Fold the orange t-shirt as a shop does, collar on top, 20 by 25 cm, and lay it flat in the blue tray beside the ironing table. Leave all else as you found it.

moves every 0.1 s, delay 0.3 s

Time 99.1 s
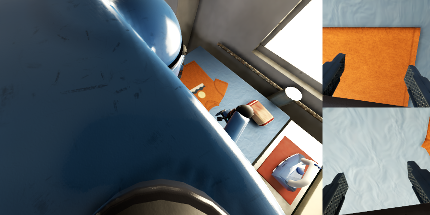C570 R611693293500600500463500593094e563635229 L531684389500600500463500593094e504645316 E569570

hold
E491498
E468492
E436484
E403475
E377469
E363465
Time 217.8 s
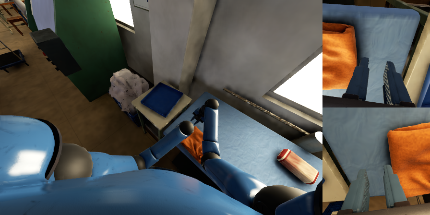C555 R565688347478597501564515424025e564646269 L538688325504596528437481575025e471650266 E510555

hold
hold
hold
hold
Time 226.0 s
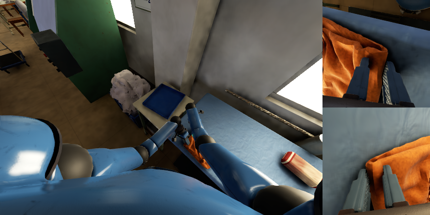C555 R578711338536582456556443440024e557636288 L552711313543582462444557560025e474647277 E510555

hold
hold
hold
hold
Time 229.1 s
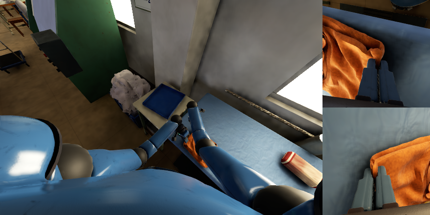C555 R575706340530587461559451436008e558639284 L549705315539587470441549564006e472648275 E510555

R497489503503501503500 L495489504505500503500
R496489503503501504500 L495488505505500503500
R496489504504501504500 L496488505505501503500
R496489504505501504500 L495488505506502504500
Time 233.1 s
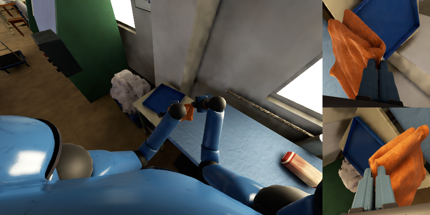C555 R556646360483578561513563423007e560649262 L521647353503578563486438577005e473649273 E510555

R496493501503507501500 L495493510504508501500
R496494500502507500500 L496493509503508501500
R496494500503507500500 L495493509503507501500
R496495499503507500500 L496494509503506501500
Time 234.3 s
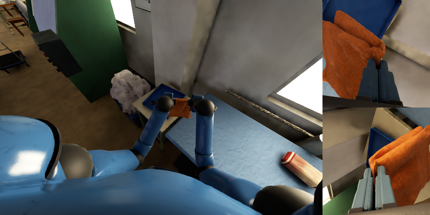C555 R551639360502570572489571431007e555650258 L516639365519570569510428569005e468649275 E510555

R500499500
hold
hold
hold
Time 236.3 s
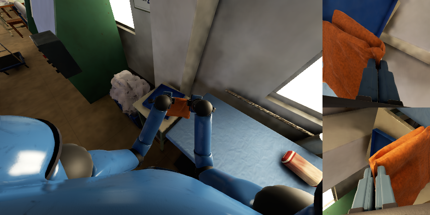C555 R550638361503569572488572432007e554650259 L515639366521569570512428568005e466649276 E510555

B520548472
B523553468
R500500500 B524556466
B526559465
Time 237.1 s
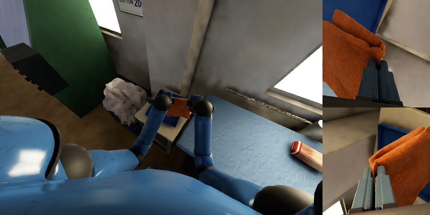C555 R551639360503569572488572432007e555650258 L515639366521569570512428568005e467649275 E510555

B525558466
B523553468
B521548471
B517542475
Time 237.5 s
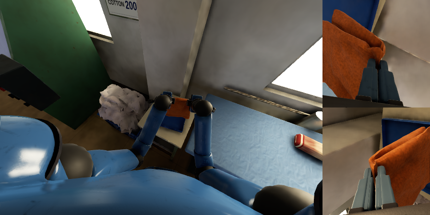C555 R551639360503569572489572432007e556650257 L516639366521569569511428568005e468649275 E510555

B514536479
B511528483
B509520488
B505512493
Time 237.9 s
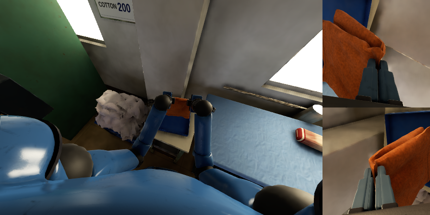C555 R551639360503569572489572432007e556650257 L516639366521569569511428568005e468649274 E510555

L503499499500500501500
hold
hold
hold
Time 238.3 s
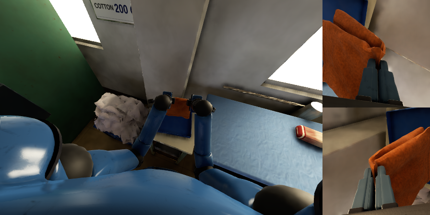C555 R551639360504569572489572432007e556650257 L516639366521569569512428568005e468649275 E510555

hold
hold
hold
hold
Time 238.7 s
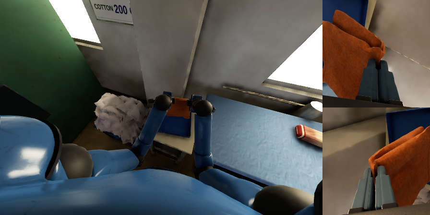C555 R550639360503569572488572432007e555650258 L515639366520569569512428568005e467649276 E510555

hold
hold
hold
hold
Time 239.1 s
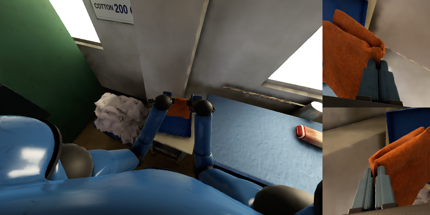C555 R551639360503569572488572432007e555650257 L516639366520569569512428568005e468649275 E510555

hold
hold
hold
hold
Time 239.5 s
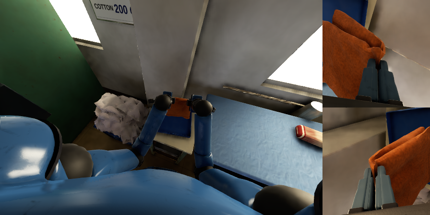C555 R551639360503569572489572432007e555650258 L516639366520569569512428568005e468649275 E510555

hold
hold
hold
hold
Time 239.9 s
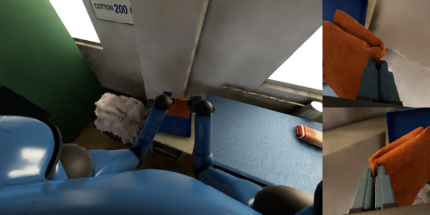C555 R551639360503569572488572432007e555650258 L515639366520569569512428568005e467649275 E510555

hold
hold
R500500505 L500499505
R500500511 L500499511
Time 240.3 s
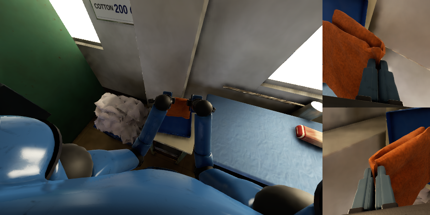C555 R551639360503569572488572432007e555650258 L516639366520569569512428568005e468649275 E510555

R501499515 L500500515
R501499517501500500500 L501501517501500500500
R501499518 L501500518
R501499519 L501499519
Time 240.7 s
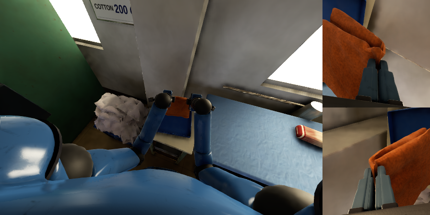C555 R551639364503569572489572432007e555649261 L516639370520569569512428568005e469648278 E510555

R501500519501501500500 L501499520501500500500
R502499520 L502499520
R502499521501500500500 L502499521501500500500
R502499522 L502499522
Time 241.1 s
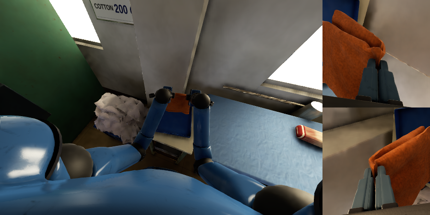C555 R551639373504568573488573433007e555647267 L516639379521568570512427567005e470646283 E510555

R502500521501500500500 L502500521501501499500
R502500520 L502500520
R502501519 L502501519501500500500
R503503518501500500500 L503503518
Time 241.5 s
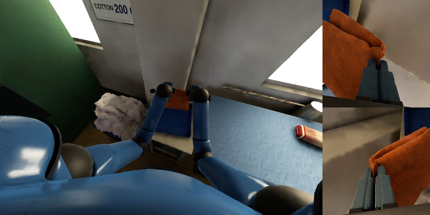C555 R552639382504567574489574433007e555645273 L517639388521567571512426567005e472643289 E510555

R503506517 L503506517
R503508516 L503508516
R503510514 L503509514
R503510512 L502510513
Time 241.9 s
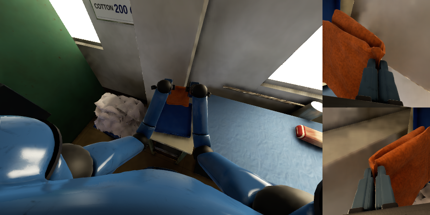C555 R553640391504567574489574434007e555642279 L518641397521567571512426566005e473641294 E510555

R502509511 L502509511
R502507509 L502507508
R501504504 L501504504
L500501501
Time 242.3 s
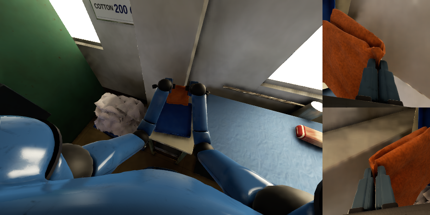C555 R554645397504567574489574434007e555640281 L519645403521567571512426566005e474639296 E510555

hold
hold
hold
hold
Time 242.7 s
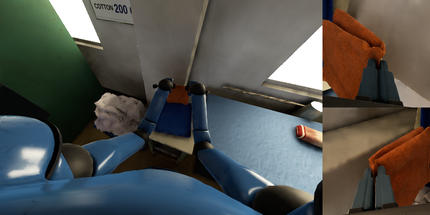C555 R555646398504567574489574434007e555640282 L520646404521567571512426566005e474639297 E510555

hold
hold
hold
hold
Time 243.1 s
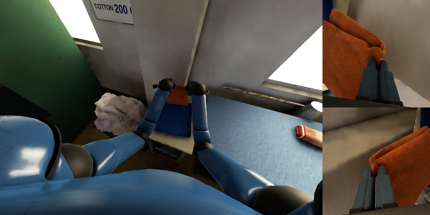C555 R555646398504567574489574434007e555640282 L520646404521567571512426566005e474639297 E510555

hold
hold
hold
hold
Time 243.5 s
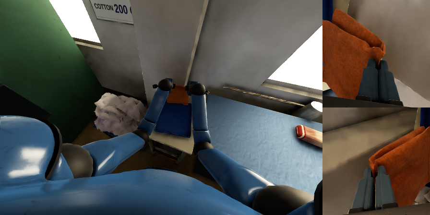C555 R555646398504567574489574434007e555640282 L520646404521567571512426566005e474639297 E510555

hold
R500503500 L500503499
R500507499 L500507499
R500509499 L500509499
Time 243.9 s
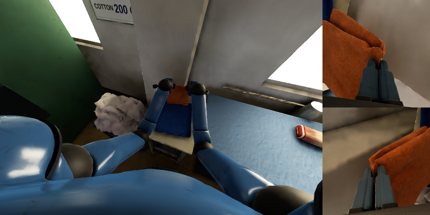C555 R555646398504567574489574434007e555640282 L520646404521567571512426566005e474639297 E510555

R500509499 L500508499
R499509498 L500508498
R499509497 L499509497
R499509496 L499510496
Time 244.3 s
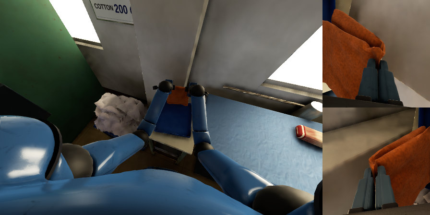C555 R555650398504567574489574434007e556641280 L520650404521567571512426566005e473640296 E510555

R500510496 L499510496
R499510494 L499510494
R499510493500501501500 L499510493
R498510491 L499510491499500500500
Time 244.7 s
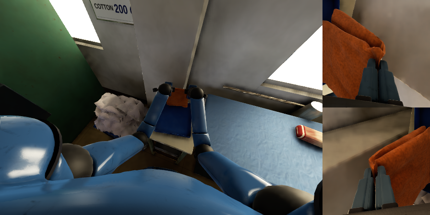C555 R554654396504567574489574434007e556643278 L519654403521567571512426566005e472641293 E510555

R498510489499500500500 L498510489
R498510489 L498510489
R498511489 L498511489
R498511489499500501500 L498511489499500501500
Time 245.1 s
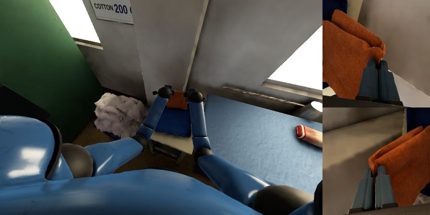C555 R554659393504567574488574433007e555645273 L519659399521568571511426567005e471643290 E510555

R498511489 L498511489
R499511489499500500500 L498511489499500500500
R498512488499500500500 L498512488
R497512488 L498512488499500500500
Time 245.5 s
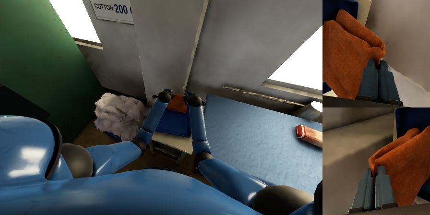C555 R553664388503568573488573433007e555647269 L518664394521568570512427568005e469646285 E510555

R498512488499500500500 L497512488
R498512488 L497511488499500501500
R498512487499501501500 L498512487
R498512487498501501500 L498512487499501500500
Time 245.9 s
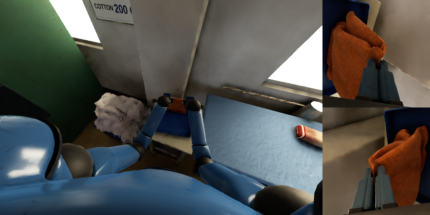C555 R552670383503569572488572431007e555649263 L517670389521569569512428569005e467648281 E510555

R497511487 L498512487498501500500
R497511487499500500500 L497512488
R498512487499500500500 L497512487499500500500
R498513487498500500500 L498512487499500500500
